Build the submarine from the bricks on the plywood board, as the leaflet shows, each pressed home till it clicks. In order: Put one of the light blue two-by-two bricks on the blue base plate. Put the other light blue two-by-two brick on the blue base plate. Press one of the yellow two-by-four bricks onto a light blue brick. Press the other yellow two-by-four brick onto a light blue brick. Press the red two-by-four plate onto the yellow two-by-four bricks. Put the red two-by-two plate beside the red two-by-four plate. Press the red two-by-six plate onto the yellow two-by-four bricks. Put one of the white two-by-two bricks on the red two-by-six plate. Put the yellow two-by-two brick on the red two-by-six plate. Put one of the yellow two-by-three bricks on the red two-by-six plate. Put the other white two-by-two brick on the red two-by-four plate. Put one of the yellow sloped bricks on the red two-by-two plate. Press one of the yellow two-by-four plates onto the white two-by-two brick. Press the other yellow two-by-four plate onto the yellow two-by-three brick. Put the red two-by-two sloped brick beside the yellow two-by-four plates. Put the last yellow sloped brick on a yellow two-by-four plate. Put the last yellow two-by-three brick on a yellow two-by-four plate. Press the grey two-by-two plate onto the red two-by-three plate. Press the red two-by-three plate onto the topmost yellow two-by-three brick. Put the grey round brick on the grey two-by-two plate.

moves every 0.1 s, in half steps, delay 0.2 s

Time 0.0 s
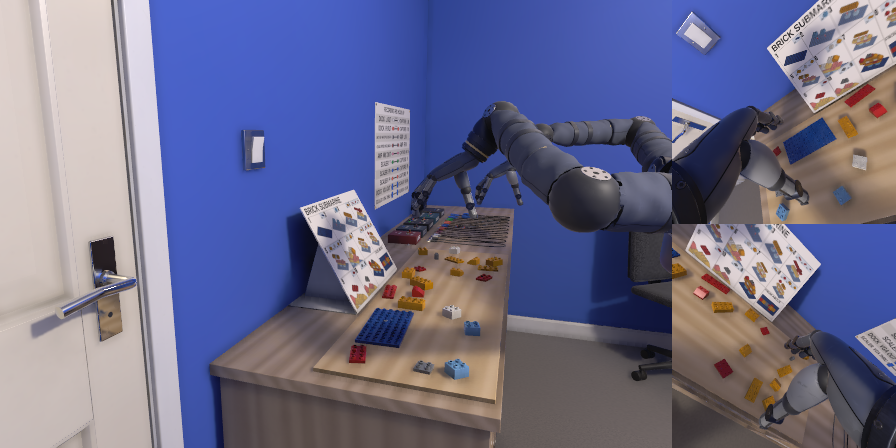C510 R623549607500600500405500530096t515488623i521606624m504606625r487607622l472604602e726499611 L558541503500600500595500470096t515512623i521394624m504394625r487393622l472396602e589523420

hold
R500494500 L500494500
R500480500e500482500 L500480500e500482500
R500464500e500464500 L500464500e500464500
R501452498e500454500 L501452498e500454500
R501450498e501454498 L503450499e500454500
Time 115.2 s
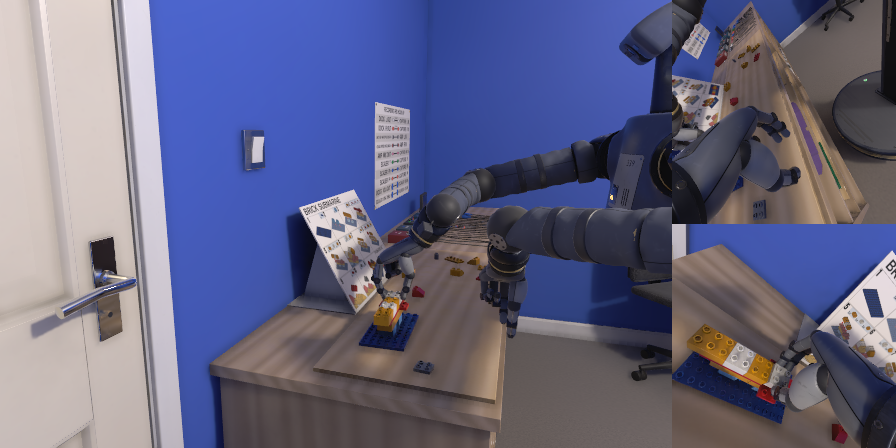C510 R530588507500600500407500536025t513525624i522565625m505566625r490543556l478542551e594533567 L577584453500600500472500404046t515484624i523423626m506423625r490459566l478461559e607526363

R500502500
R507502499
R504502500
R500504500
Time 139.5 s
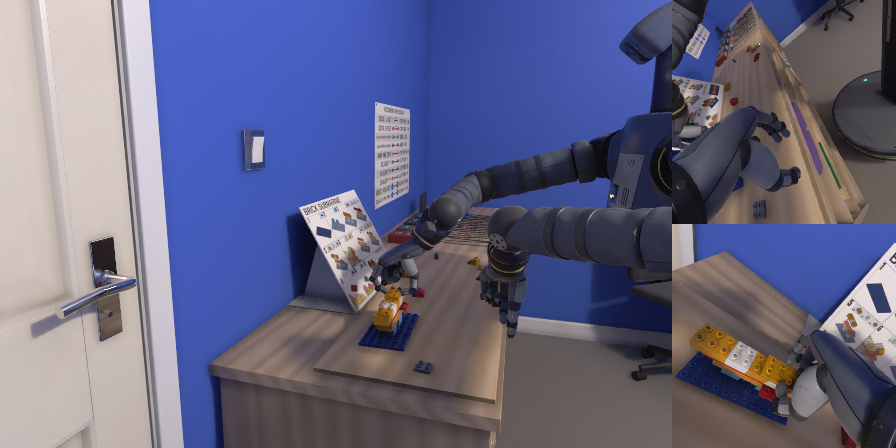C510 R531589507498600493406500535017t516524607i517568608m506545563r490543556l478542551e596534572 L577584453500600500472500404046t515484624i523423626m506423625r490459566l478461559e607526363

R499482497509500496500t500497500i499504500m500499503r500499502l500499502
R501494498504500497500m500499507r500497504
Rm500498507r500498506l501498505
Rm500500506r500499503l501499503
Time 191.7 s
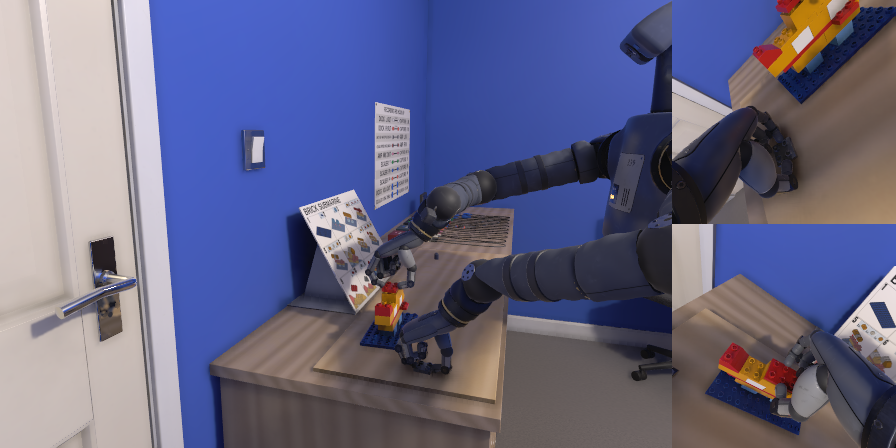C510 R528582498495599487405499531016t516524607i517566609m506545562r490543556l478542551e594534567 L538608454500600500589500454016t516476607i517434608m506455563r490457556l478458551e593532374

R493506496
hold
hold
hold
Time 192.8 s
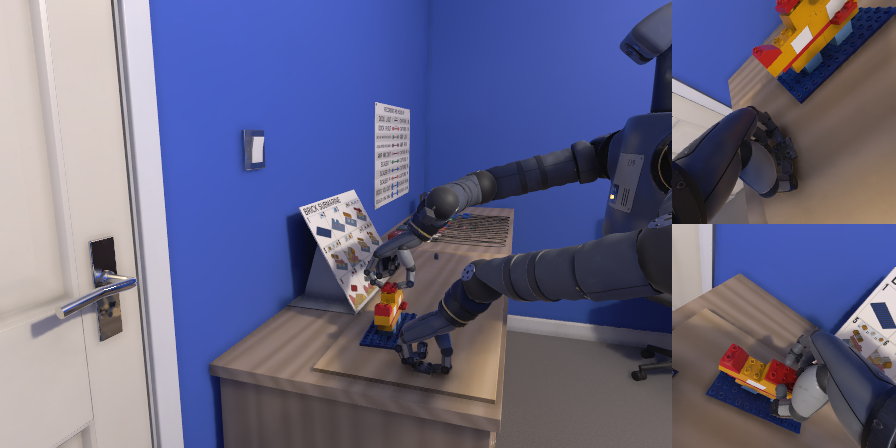C510 R527582498497600491405500531020t515522607i517568609m506545562r490543556l478542551e593533564 L538608454500600500589500454016t516476607i517434608m506455563r490457556l478458551e594532374

R500494500508500498500t501500499m500498507l500499503e494484490
R499500502m500499508r500498507l501498506
Rt501501500m500499507r500500504
R500502500t501504500i500495500m500500505r500499506l501499505
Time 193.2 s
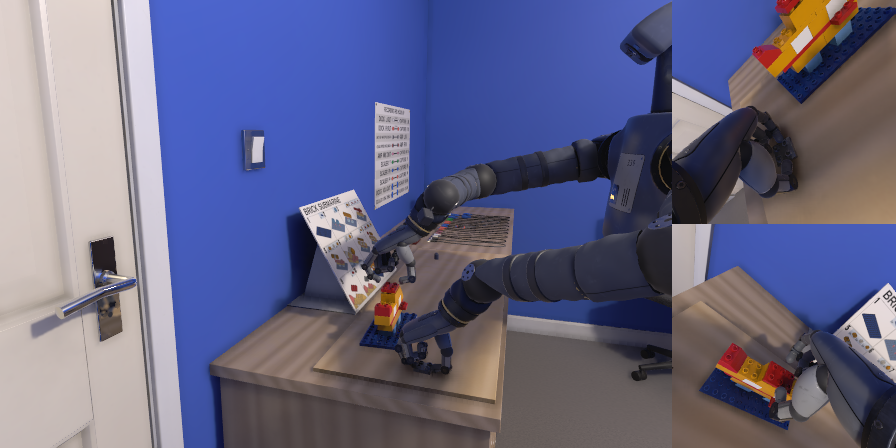C510 R527579498500600500405500531024t516520606i516574608m506544569r490541560l478540554e591529560 L538608454500600500589500454016t516476607i517434608m506455563r490457556l478458551e593532374

R504502502t502512500i502488500
R505502507t501511500i501491500
Rt500502499i500498499
Rt500496500i500497500
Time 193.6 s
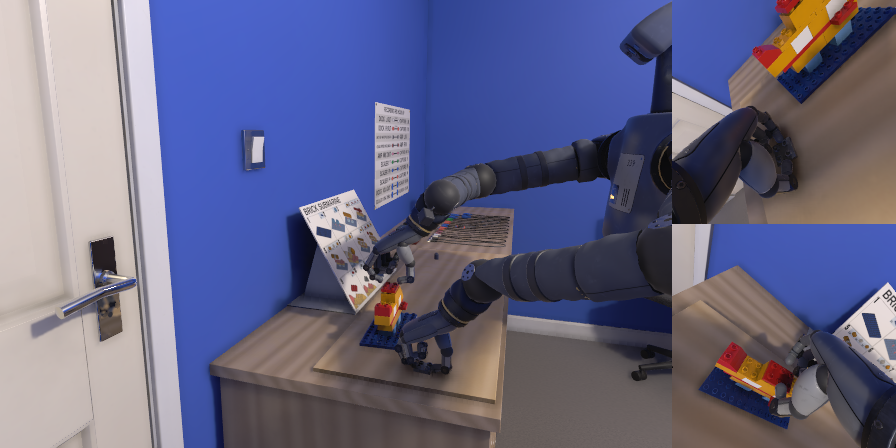C510 R528579498500600500405500531010t517529607i518565608m506543574r490540566l479539559e592529561 L538608454500600500589500454016t516476607i517434608m506455563r490457556l478458551e593532374

Rt500502500
Rt500499500i501496499
Rt500501500i500498500
R500502500t500501499i500499499
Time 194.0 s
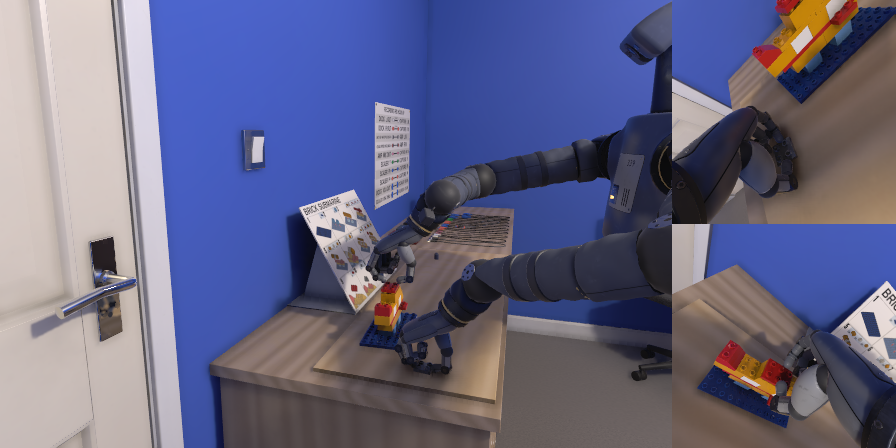C510 R528580498500600500405500531009t517529607i518562608m506543574r490540566l479539559e592529561 L538608454500600500589500454016t516476607i517434608m506455563r490457556l478458551e593532374

R500508500t501505498i501495498m500500499r500500499l500500499
R500516500t500503500i500499500m500500501r500500501l500500501
R500526500t500502500i500498500m500500501r500501500l501500500
R500534500t501505499i501496499m500500498r500501498l500500498
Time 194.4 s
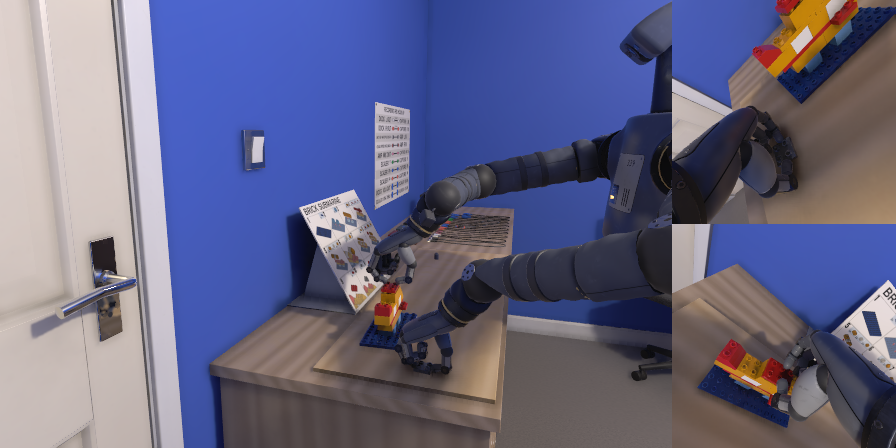C510 R528581498500600500405500531005t517532605i519559606m506543573r490540565l479539559e592530561 L538608454500600500589500454016t516476607i517434608m506455563r490457556l478458551e593532374

R500536500t501506499i501494499r500500497l501500497
R500526500t501505499m500500497r500500497
R499514502i500497501m500500497r500500497l501501497
R502502501t500500502i499501502m500500497r500500497
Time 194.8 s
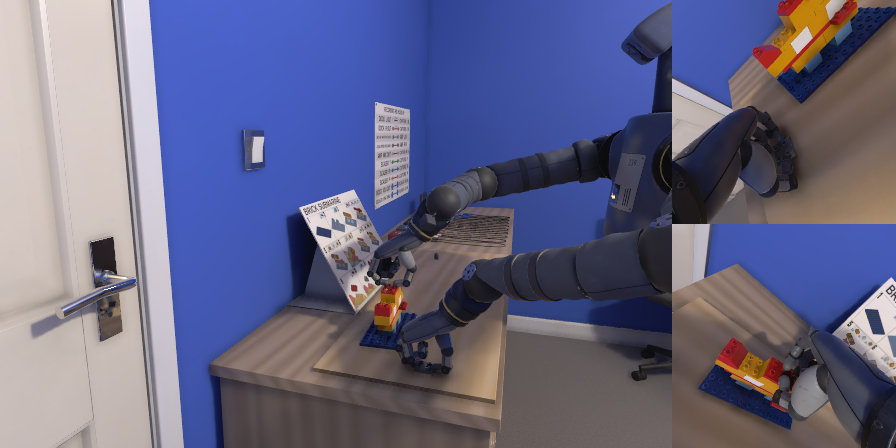C510 R528582498498600499405499531000t518537603i519556604m506543571r490540563l479539557e592532561 L538608454500600500589500454016t516476607i517434608m506455563r490457556l478458551e593532375

R504500500i499503503m500500497r500500497l500500498
Rt500498502m500500497r500500497l500500498
Rt500495503i499506504m500500506r500500505l500499504
Rt500494503i499507504
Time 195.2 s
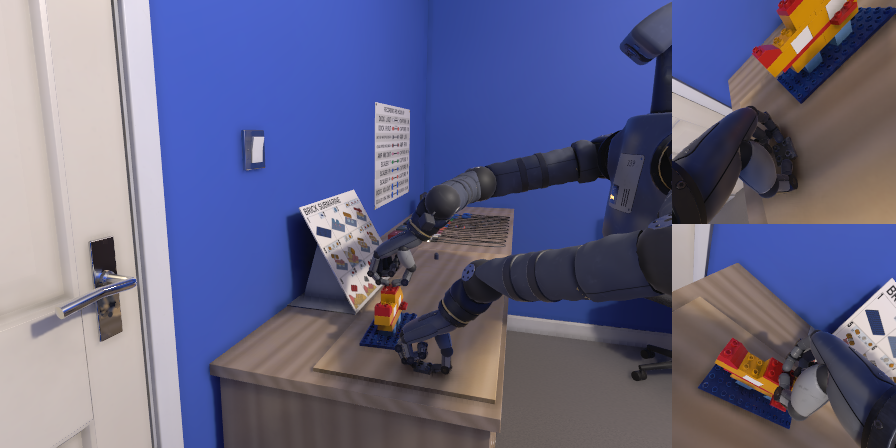C510 R528582498500600500405500531000t518537604i519557605m506543568r490540560l479540554e592531561 L538608454500600500589500454016t516476607i517434608m506455563r490457556l478458551e593532374

Ri499507504
Rt500496502i499506503
R497502501500500500500t500497501l500500501 L497502501
Ri498505502
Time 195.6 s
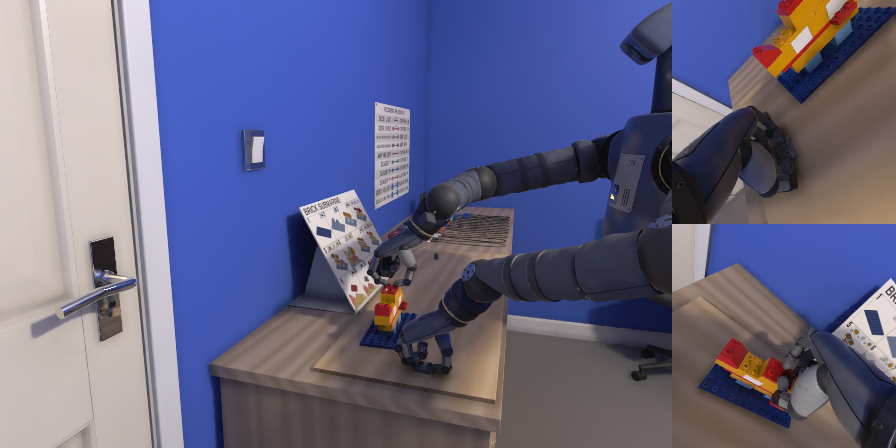C510 R528581498499600500405500531004t518533606i518561607m506543574r490540565l479539559e592531561 L538608454500600500589500454016t516476607i517434608m506455563r490457556l478458551e593532374

hold
Rt500501500
Ri499502502
R499502502t500500499i499505502 L497500501
R504488514t499490500i497515501 L498478499
R510470532t499489501i497517500 L497448501
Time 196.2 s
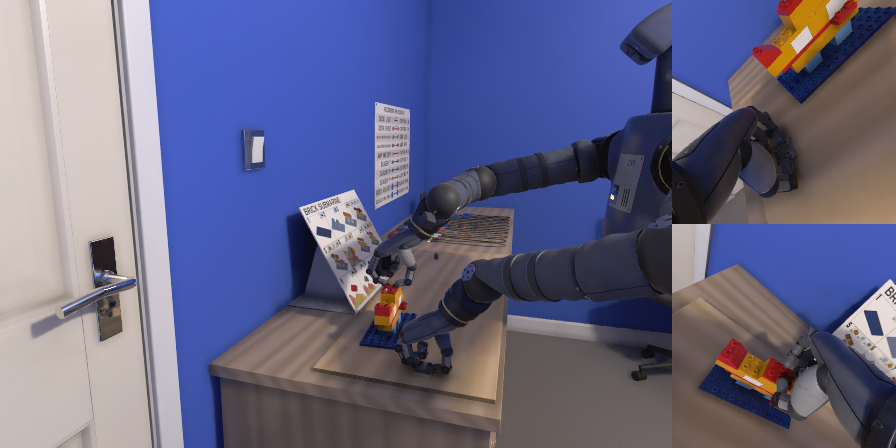C510 R528581498499600500405499531007t518531607i518563608m506543575r490540566l479539559e592531561 L538608454500600500589500454016t516476607i517434608m506455563r490457556l478458551e593532374

R524468565500504500500t499490501i499509498 L498412508503496499500
R540484600500512500500t499496499i500499498 L498386517504492497500
R546502619500524500500i501495499e539502593 L491386538504490497500
R546514622501536498500t500500499e544502584 L480402568504488497500e449476541
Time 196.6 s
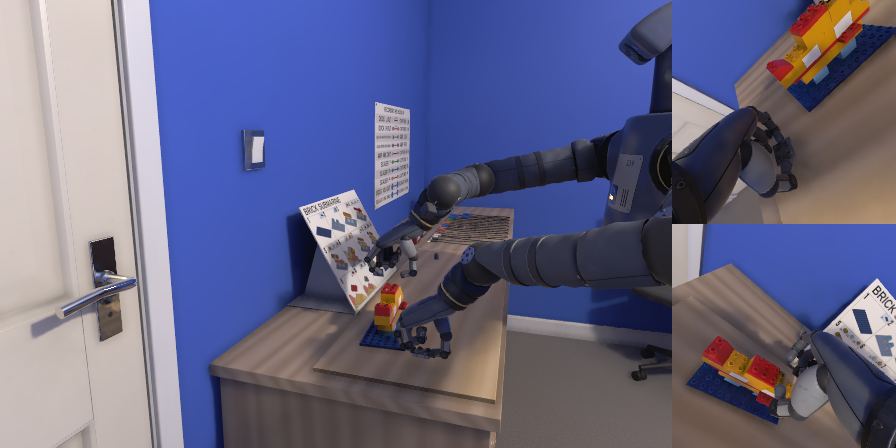C510 R532576508499600500406499533025t517521608i516578608m506543575r490540566l479539559e596530575 L538594455500600501590500456016t515476607i517434609m506455563r490457556l478458551e594526373

R546518622499542497500e546506576 L470432595504488497500e431486570
R546516622499544497500e550510572 L464460610505488498500e424498591
R545516624501544498500e555508567 L464484619505490498500e428508602
R548516623501544498500e557506564 L464498619505490498500e438512612
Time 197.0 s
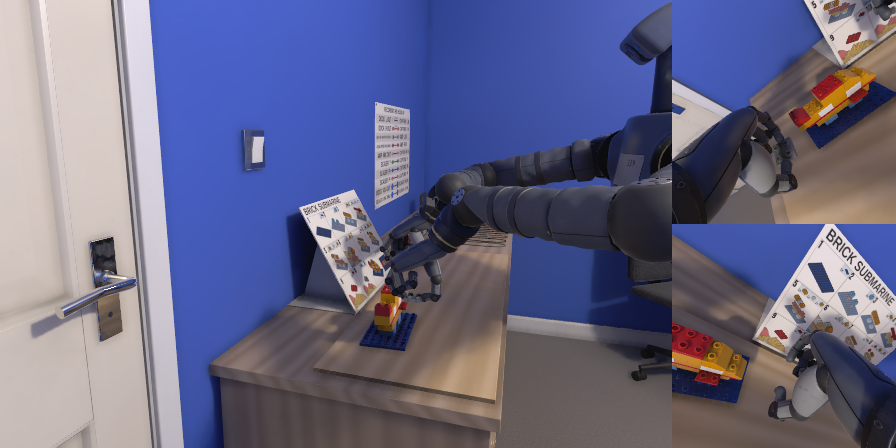C510 R542579535499600499418500557023t517520606i517574607m506543575r490540566l479539559e606531592 L533575471502600505593500464016t515476607i517434609m506455563r490457556l478458551e581523386

R548514623501544498500e560504561 L473514594503492499500e458516591
R546516622501542498500e562502558 L484532560502496501500e479520561
R546516619503542499500e563500552 L492530528
R548514618503544499500e565498548
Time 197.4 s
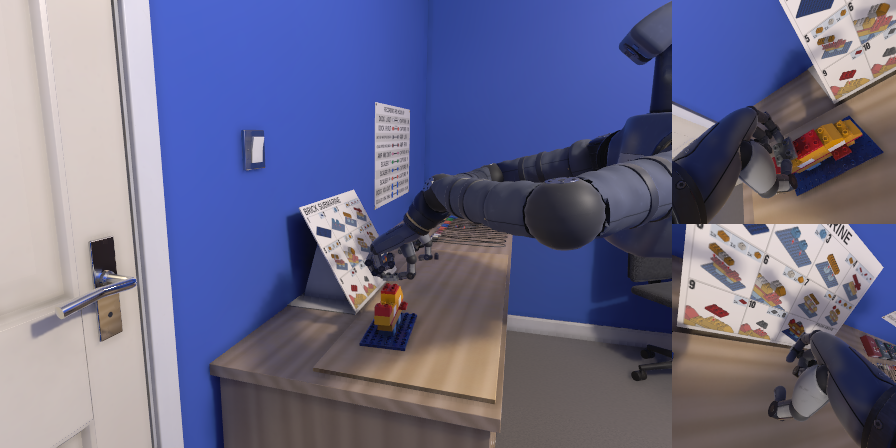C510 R552582562500600499441500581023t517520606i517574607m506543575r490540566l479539559e620532606 L526576494503600507595499470016t515476607i517434609m506455563r490457556l478458551e571526405

R548514618501544498500e565494544 L500502500
R547514620500544500500e565492539
R546516622500544500500e562494533
R546516622501542498500e559492529
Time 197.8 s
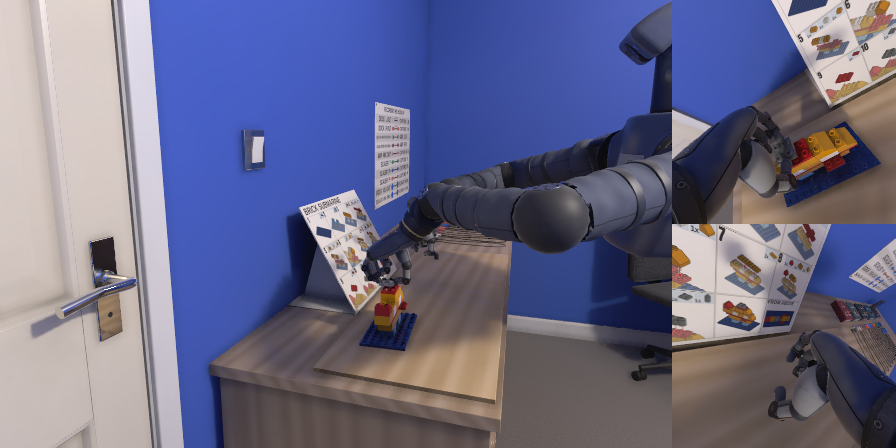C510 R562585588500600500470500595023t517520606i517574607m506543575r490540566l479539559e634531616 L525579496502600508595500470016t515476607i517434609m506455563r490457556l478458551e571527407

R547516620501542498500e555490525
R546514619500542500500e551488520
R547514620500544500500e542488515
R546514622502542501500
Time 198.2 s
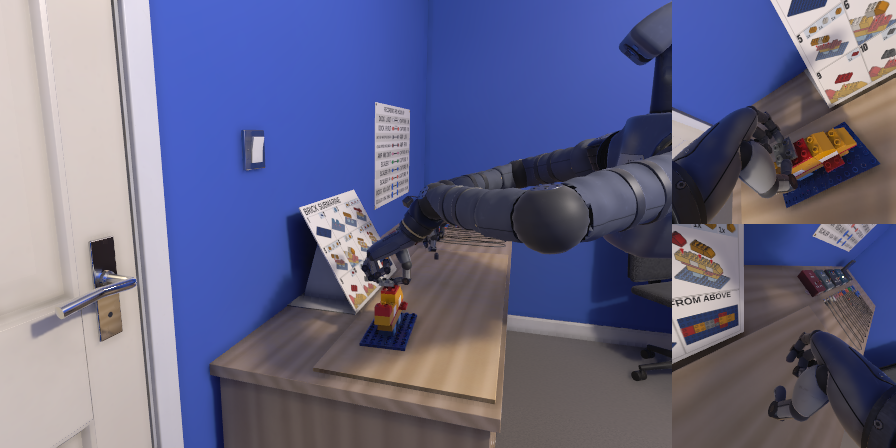C510 R573589615500600500502500600023t517520606i517574607m506543575r490540566l479539559e647529621 L525579496502600508595500470016t515476607i517434609m506455563r490457556l478458551e571527407

R546518619503534499500
R545520616501522498500
R536528594500510500500
R526534561
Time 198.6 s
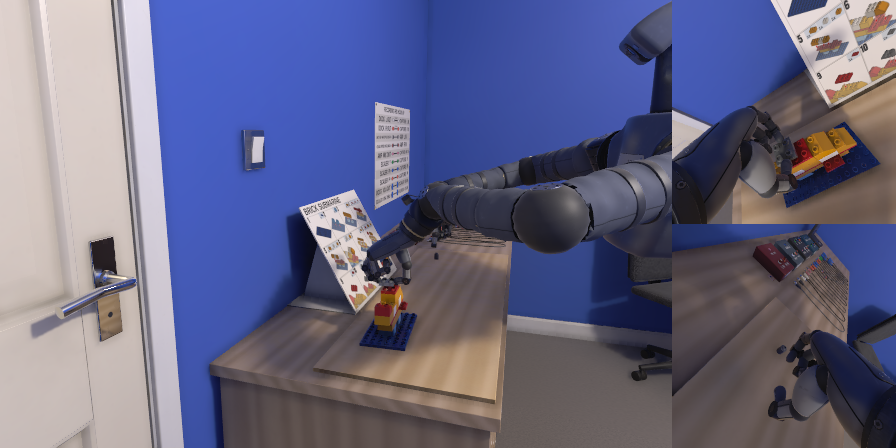C510 R583593641501600500530500595023t517520606i517574607m506543575r490540566l479539559e654527624 L525579496502600508595500470016t515476607i517434609m506455563r490457556l478458551e571527407

R514528530
hold
R500502500
hold
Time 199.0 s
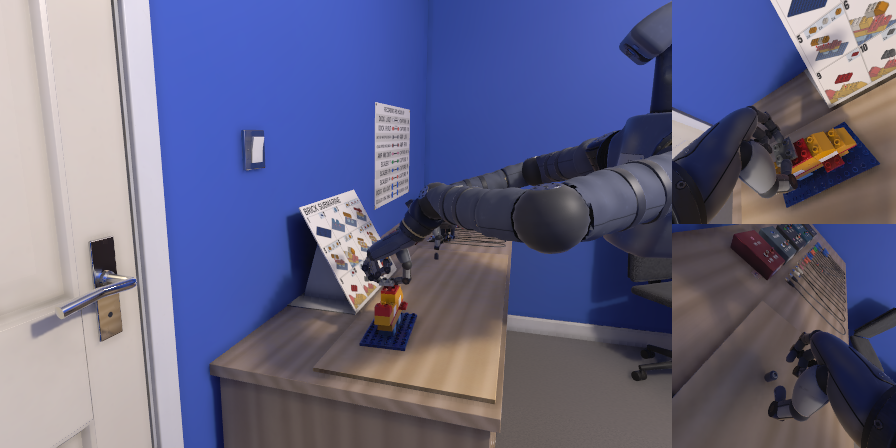C510 R587598653500600499532500595023t517520606i517574607m506543575r490540566l479539559e657528624 L525579496502600508595500470016t515476607i517434609m506455563r490457556l478458551e571527407

hold
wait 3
R501498498
hold
hold
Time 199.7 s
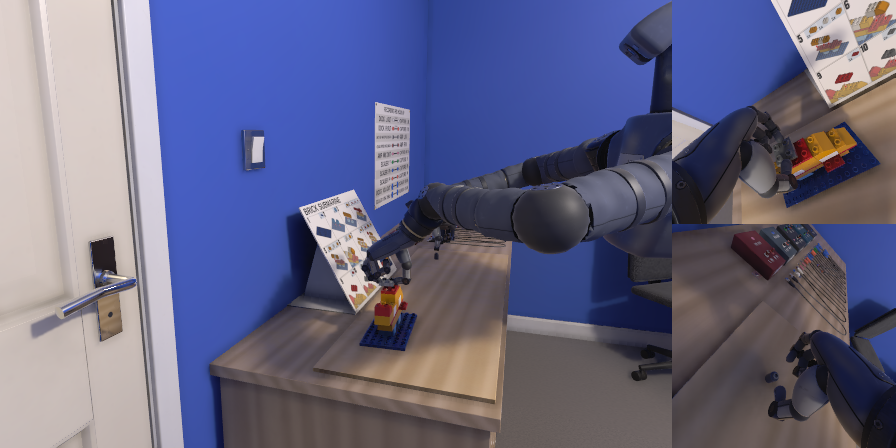C510 R588598653500600500532500595023t517520606i517574607m506543575r490540566l479539559e657528624 L525579496502600508595500470016t515476607i517434609m506455563r490457556l478458551e571527407

L504502497503502499500
L506504497504504500500
L505508496
L501512498
L499510502501500498500
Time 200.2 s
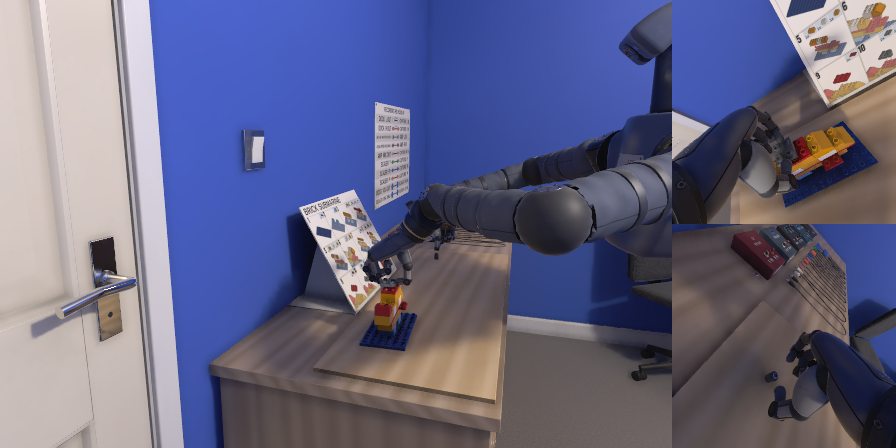C510 R587598653500600500532500595023t517520606i517574607m506543575r490540566l479539559e657528624 L526580496503599510595501468016t515476607i517434609m506455563r490457556l478458551e571528405

L497504505
L497502501
L497504496t499494496i502513494
L501502494
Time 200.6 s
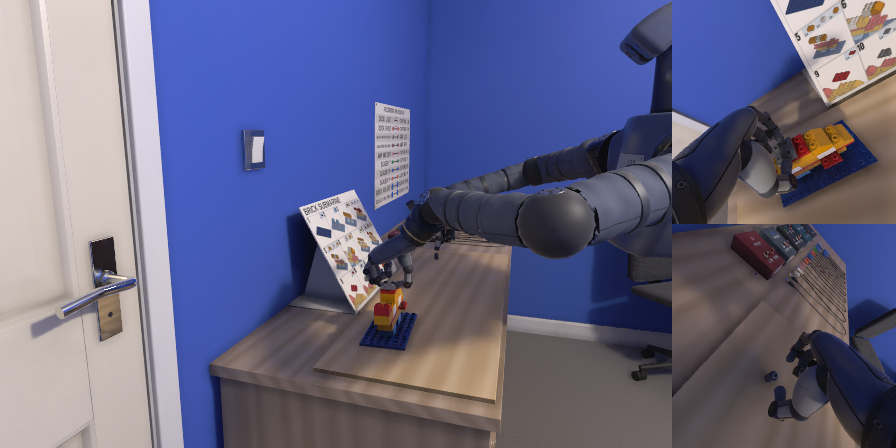C510 R588598653500600500532500595023t517520606i517574607m506543575r490540566l479539559e657528624 L526581496503599510595500469016t515476607i517434609m506455563r490457556l478458551e571529405

R500500500 L506502494
L505502498
L504504505
L502504505
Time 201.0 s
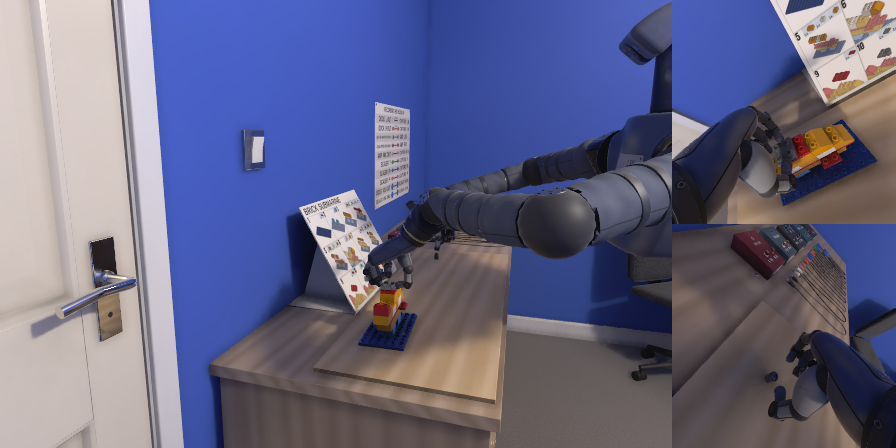C510 R588598653500600500532500595023t517520606i517574607m506543575r490540566l479539559e657528624 L526581495503599510595501468016t516476607i517434609m506455563r490457556l478458551e572529405

L499504506
hold
hold
hold
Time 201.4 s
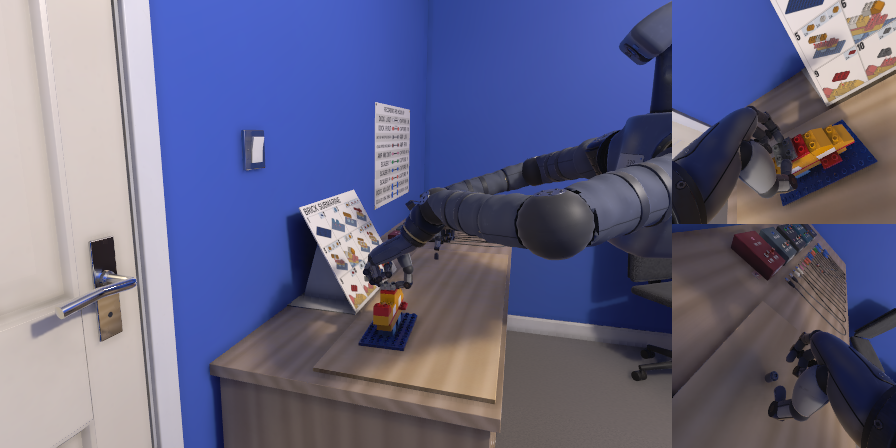C510 R588598653500600500532500595023t517520606i517574607m506543575r490540566l479539559e657528624 L526581496503599510595500469016t515476607i517434609m506455563r490457556l478458551e572529405

L501502503t500497499i502507497
L499500502t500499500i500501500
L499498502t500502500i500499500
L501496503497500501500t499503500i499497500
L501488503488500505500t499505500i499496500
L501478503481500506500t500505499i499493499m500501503r500501502l500501501
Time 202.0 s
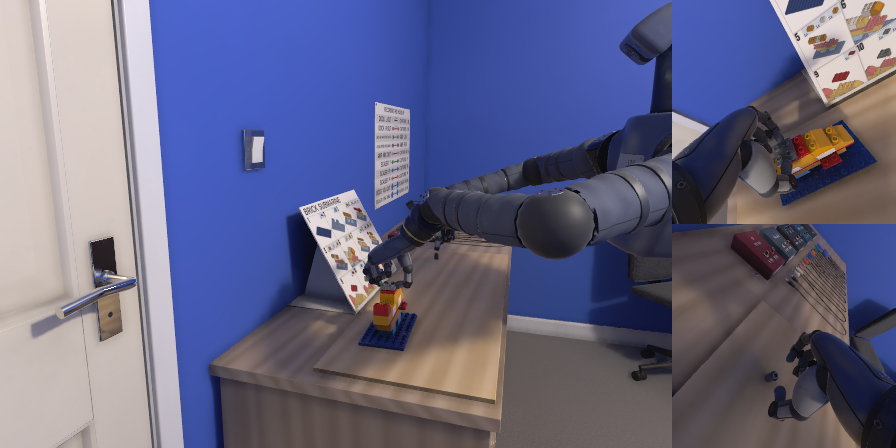C510 R588598653500600500532500595023t517520606i517574607m506543575r490540566l479539559e657528624 L526581496503600509595500469018t515477607i517433609m506455563r490457556l478458551e571529406

L501482503486500504500t501501499m500500506r500504504l500500503
L502494501495500502500i500497499m500500506r500501505l500501504
Lt501498500m500500506r500501503
Lm500501505r500499505l501502505
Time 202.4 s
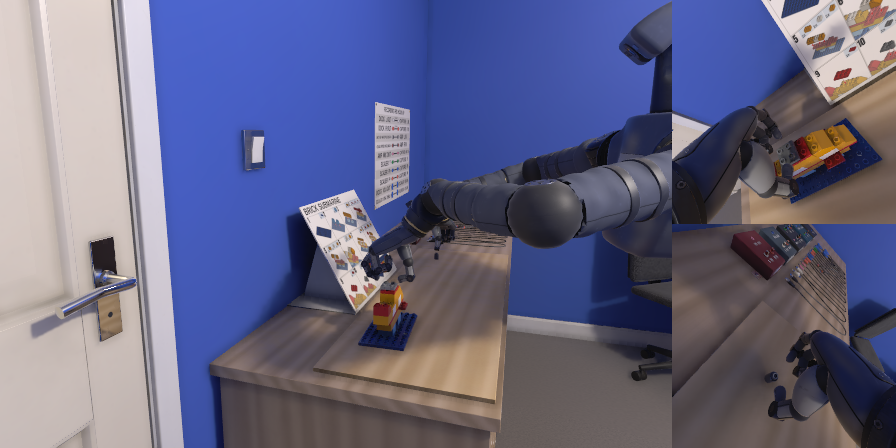C510 R588599653500600500532500595023t517520606i517574607m506543575r490540566l479539559e657528624 L526578496500600500595500469024t515480607i516426608m506456568r490459559l478459554e570526409

Lt501496500i500505500m500501505r500501506l501502505
L500498496t502488500i502512500
L499498493t501497499i501503499m500500501r500501502
L499498493i500502500m500500501
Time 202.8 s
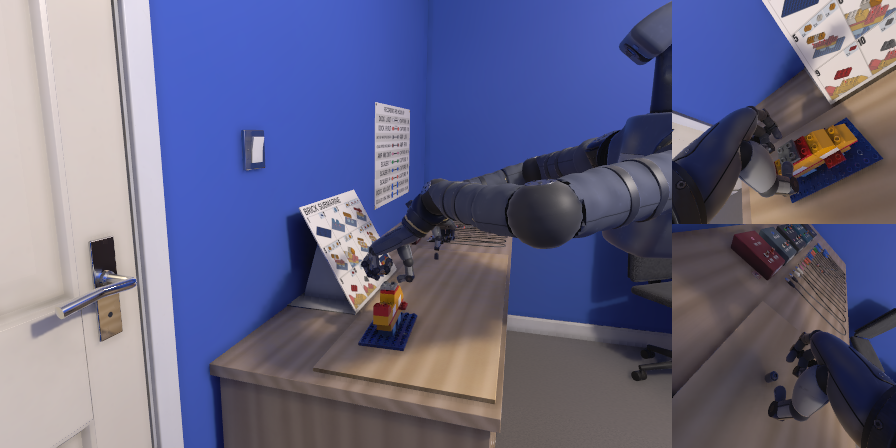C510 R588598653500600500532500595023t517520606i517574607m506543575r490540566l479539559e657528624 L526578496500600500595500468017t516476607i517431608m506457574r490460566l479461559e570526409

Lt500495500i500504500
Lt500501500i501506499m500500499l500500499
Lt500500501i500503500m500499500l500499500
Lt500498500i500502500
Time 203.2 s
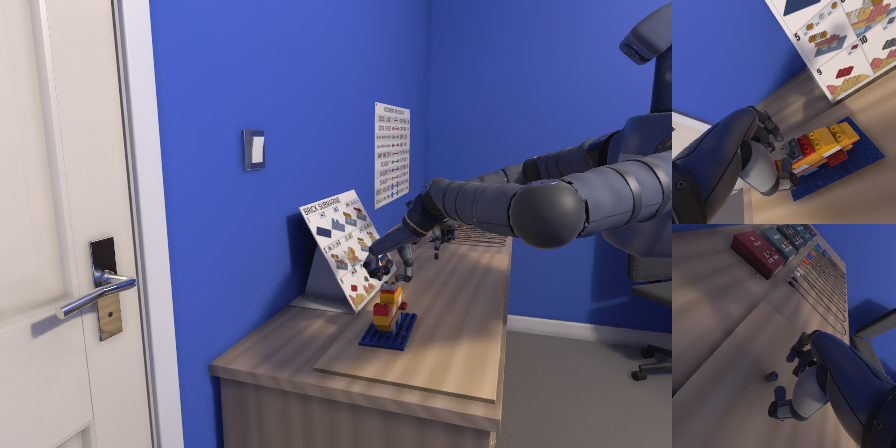C510 R587598653500600500532500595023t517520606i517574607m506543575r490540566l479539559e657528624 L526578495500600500595500469009t517471607i518436608m506457574r490460566l479461560e570526408

L500502500m500500501
L500510500t500495500
L500518500t501498499i501503499
L500526500t501495497i501507497m500500497r500499498l501500498
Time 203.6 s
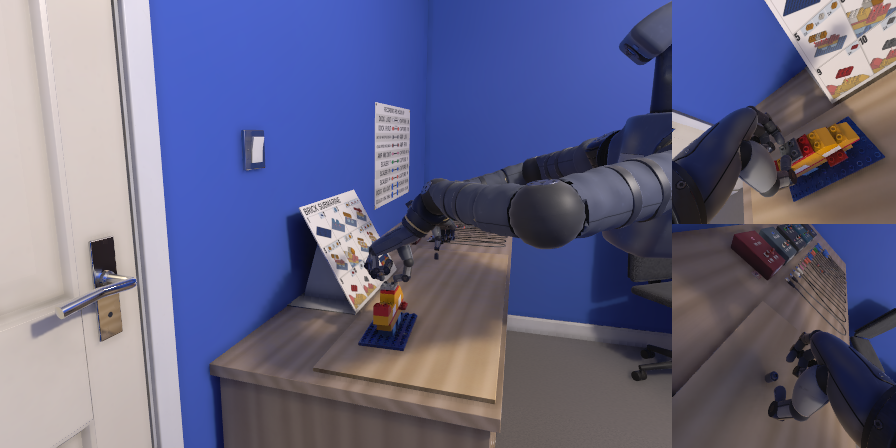C510 R588598653500600500532500595023t517520606i517574607m506543575r490540566l479539559e657528624 L526579495500600500595500469007t517469607i518438608m506456574r490460566l478460560e570526408

L501532498t501501500i500501500m500500499r499500500l500501500
L503530499t501497500i501504499m500500498r500500499l500500499
Lt501495500i501507497m500500497r500500497l500500497
L502512496r500500497l501499497e499498502
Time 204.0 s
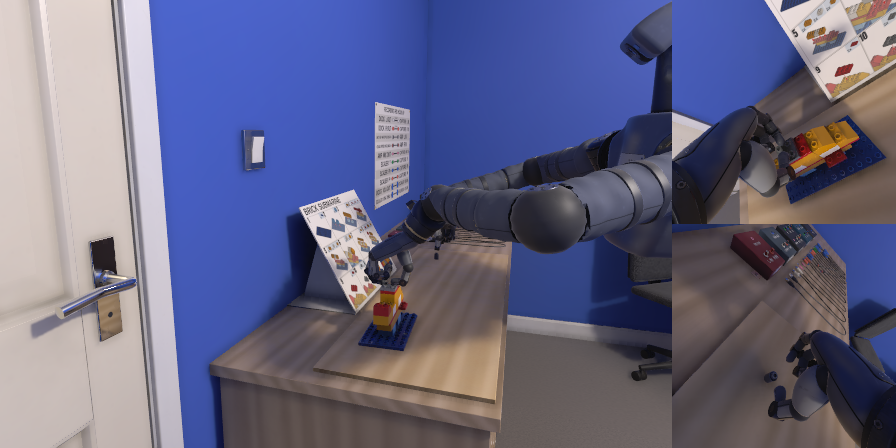C510 R588598653500600500532500595023t517520606i517574607m506543575r490540566l479539559e657528624 L526581495499600501595501469003t517466602i518439607m506457573r490460565l478461559e570528408

L502504496m500500497r500500497e498490499
L502502496t500499502i501506498m500500497r500500497l501499498e500494496
Lt500502503i501504499m500500497l500500498
Lt500503503i500503500m500500497r500500497l500500498
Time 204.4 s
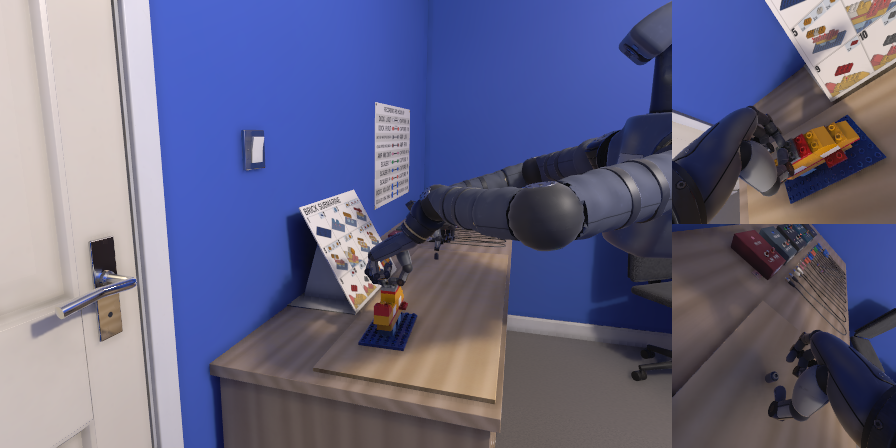C510 R587599653501600500532500595023t517520606i517574607m506543575r490540566l479539559e657528624 L526581495500600500595500469000t518462602i518442607m506457569r490460561l479460556e570527408

Lt500504503i500501500m500499498r500499498l500500498
Lm500499500r500498499l500500499
Lt500504503m500500502r500499501l500500501
Lm500500503r500500503l500500502
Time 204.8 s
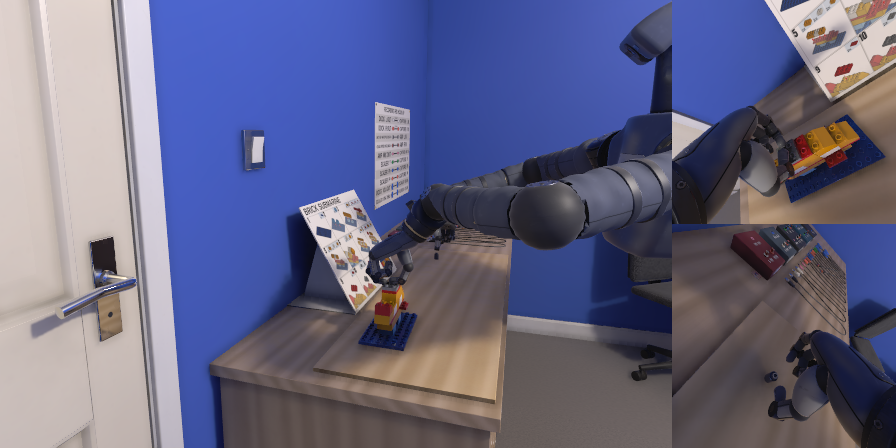C510 R588598653500600500532500595023t517520606i517574607m506543575r490540566l479539559e657528624 L526580495500600500595500469000t518462603i518443607m506456566r490459558l479460553e570526408

Lt500504503i500499500m500501503l500500503
R501504498t500503500i500495500 L503500495t500505503m500500502
R499522497 L506480485t499509504i499493501m500500502r500500502
R499534497i500495500 L512462465t498514503i498486500m500500502r500501503l501501503
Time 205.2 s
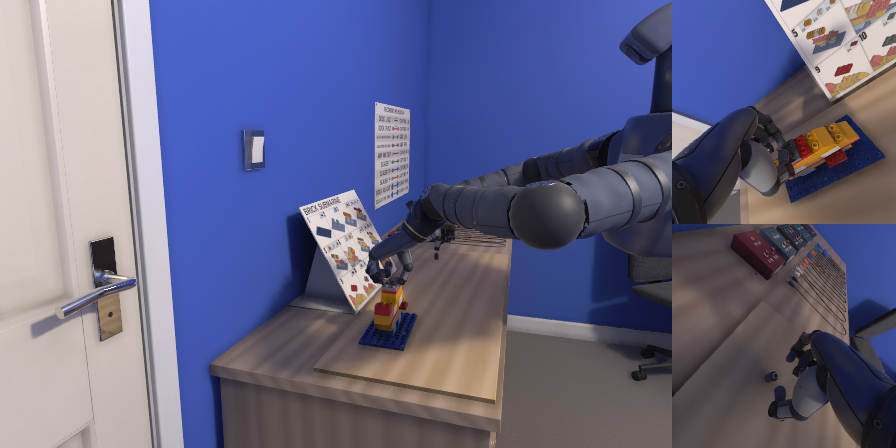C510 R588599653500600500532500595023t517521606i517573607m506543575r490540566l479539559e657528624 L526580495500600500595500468000t518464604i518441608m506457569r490459561l478460556e570526408

R499530497t501503500i501495500 L524460433t498515502i498483500m500499503r500501504
R501518498t501503500i501495500 L533472404t498512500m500500504
R501506498i501495500 L537480391t499508500l500500501
Rt500503500i500495500 L538488389l500500501e565478399
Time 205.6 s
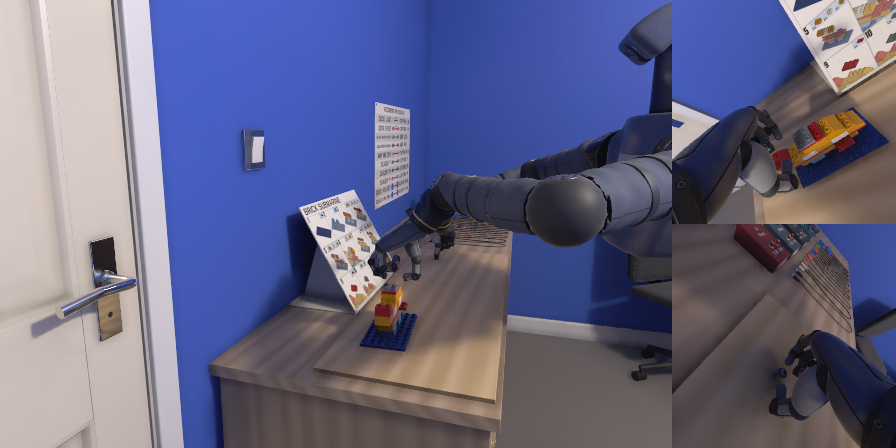C510 R587605653501600500532500595015t517525606i518566608m506543575r490540566l479539559e656531623 L531573482499600500595501469024t516480608i516425608m506456572r491460565l479461559e575523395

Rt500503500i500495500 L538492389498502499500i500499500
Rt500504500i500495500 L537492391
Rt500504500i500495500 L537492393
Rt500504500i500495500 L533492400
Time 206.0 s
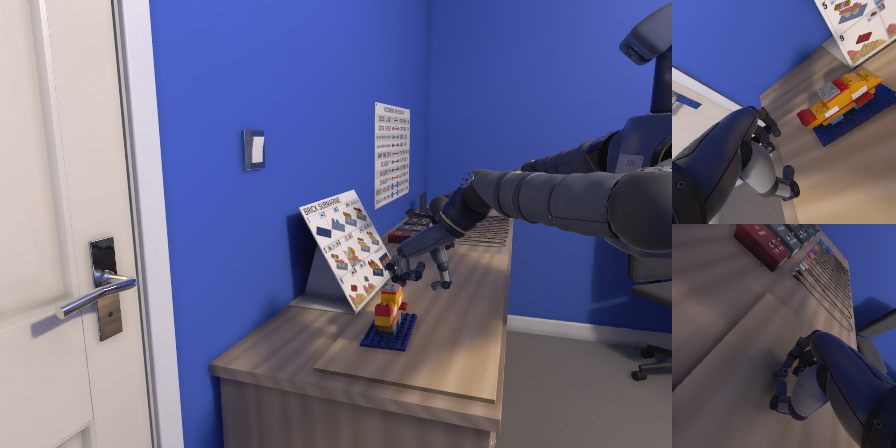C510 R587605652500600500532500595008t517528606i518560608m506543575r490540566l479539559e656531623 L539571457499600500595501468029t515484607i516423608m506456574r491460566l479461560e592519373

R500500500t500504500i500495500 L528494422t501500500
Rt500501499i500498499m500500499 L518496449
Rt501503497i501496496m500500497r500500498l500501498 L507498474
Rt501506496i501493495r500500497l501500497
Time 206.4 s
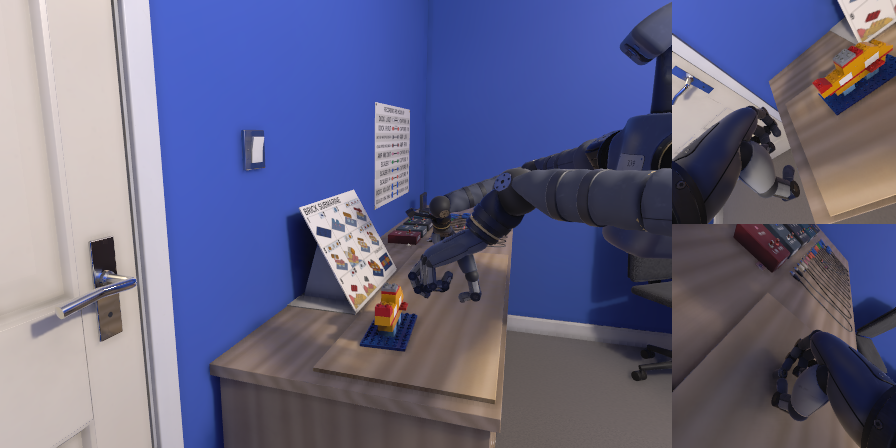C510 R588605652500600500532500595005t517531607i518558609m506543574r490540566l479539559e656531623 L545569440499600500595501468029t516484607i516423608m506456574r491460566l479461560e608516361

Rm500500497
Rt500506498i501491496m500500497r500500497l501500497
R498492495i502491495m500500497r500500497
R494466486m500500497l500500498
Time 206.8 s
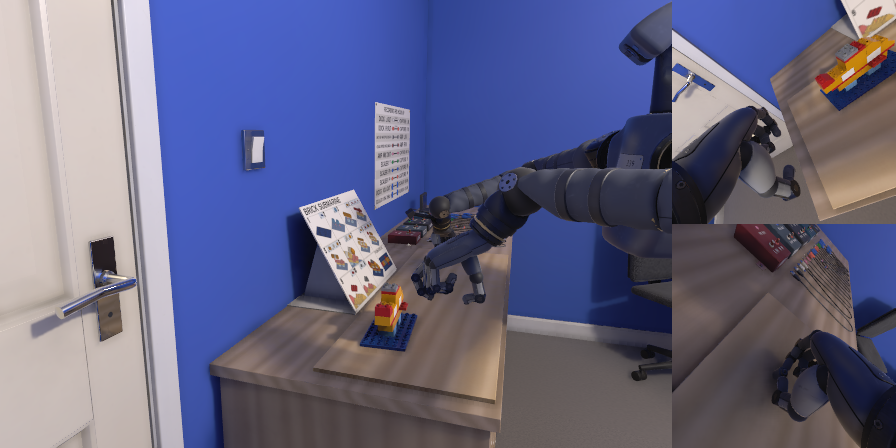C510 R587605653500600500532500595003t518533606i518558608m507543571r490540563l479539556e656531623 L545569439500600500595500468029t516484607i516423608m506456574r491460566l479461560e609516361

R488446467m500500497r500500497l500500498e498480504
R474448430500492500500e488484501
R461458398500482500500m500500497r500501497l500501498e475496496
R454468385500470500500e470502493
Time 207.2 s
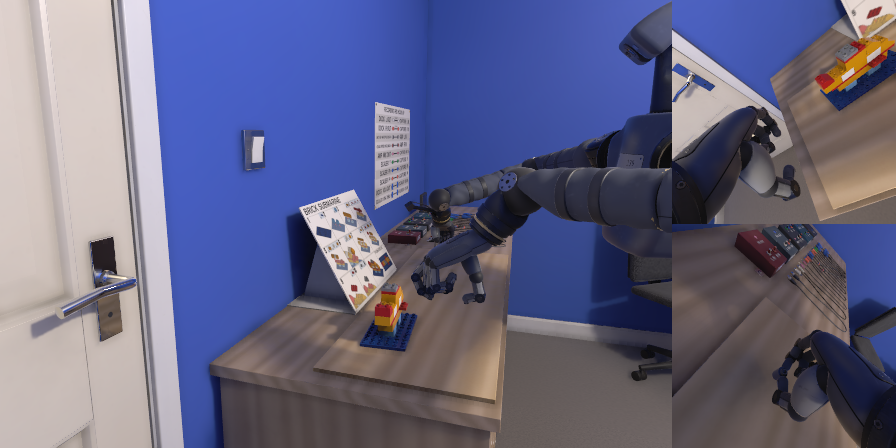C510 R584596644500600500530500595003t518533606i519558609m507544567r491540559l479539554e655528624 L545569439500600500595500468029t516484607i516423608m506456574r491460566l479461560e609516361

R454476383500462500500m500500497l500501498
R454480381500458500500m500501498r499501498
R454480381498456499500
R454478381498456499500e449504482
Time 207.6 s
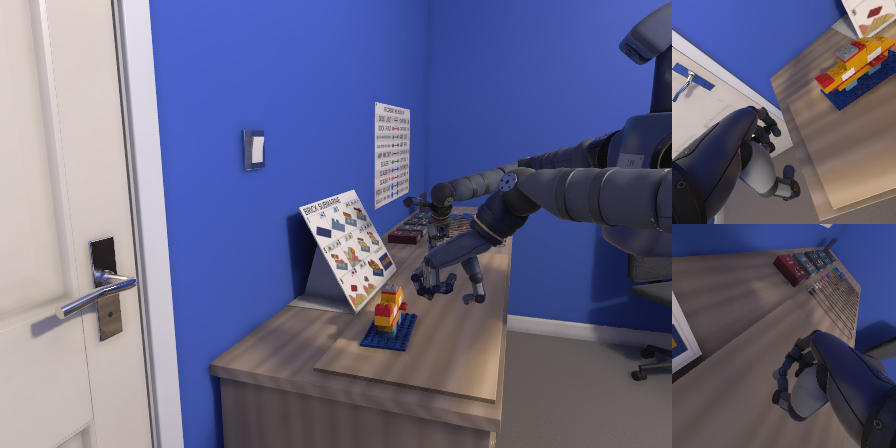C510 R574590619500600501504499600003t518533606i519558609m507544564r490541557l479541552e648529622 L545569439500600500595500468029t516484607i516423608m506456574r491460566l479461560e609516361

R454478381500458500500m500501499r500502499l500501499
R454480381500458500500
R456480382498456499500
R456480382498456499500e436502464
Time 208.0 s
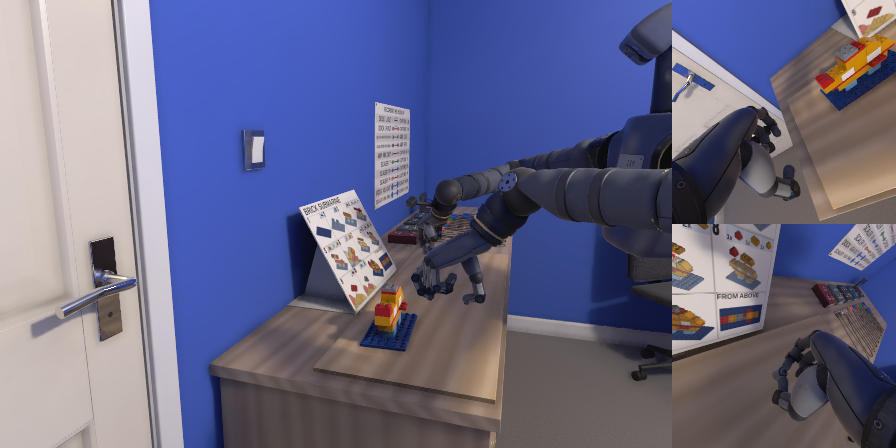C510 R564585592500600501472499596003t518533606i519558609m507545563r490543556l478541551e636531617 L545569439500600500595500468029t516484607i516423608m506456574r491460566l479461560e609516361

R454480381500458500500e433496460
R454480381500458500500
R454478381500456500500
R456478382497456501500
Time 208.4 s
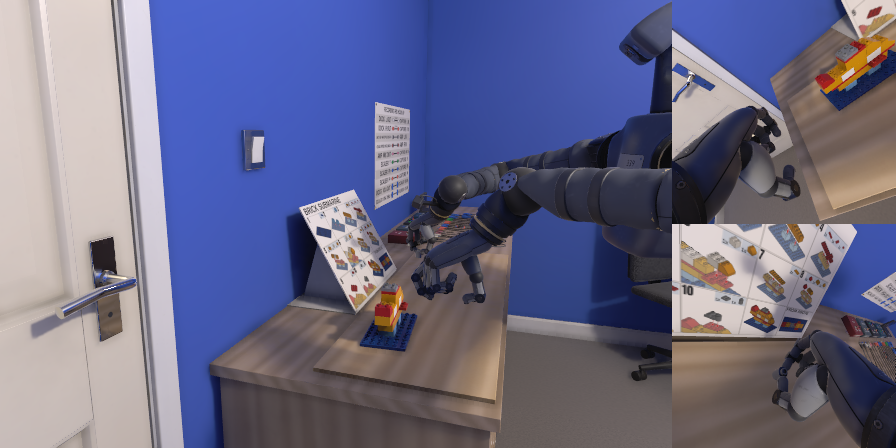C510 R555581566501600501442500582003t518533606i519558609m507545563r490543556l478542550e621531607 L545569439500600500595500468029t516484607i516423608m506456574r491460566l479461560e609516361

R456478382497458501500e440490443
R454480381500458500500e439486436
R454478381500456500500e446490435
R454478381497456501500e451488434 L500500500
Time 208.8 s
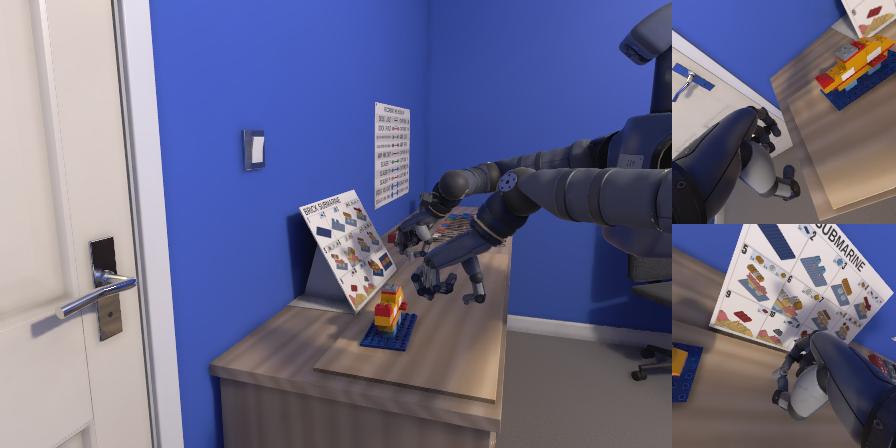C510 R545576540501600501419500559003t518533606i519558609m507545563r490543556l478542550e607530594 L545569439500600500595500468029t516484607i516423608m506456574r491460566l479461560e609516361

R455480384497462501500e452486427
R455486384499472502500e453490414
R460496393499484502500e459494410
R471514421e476508431
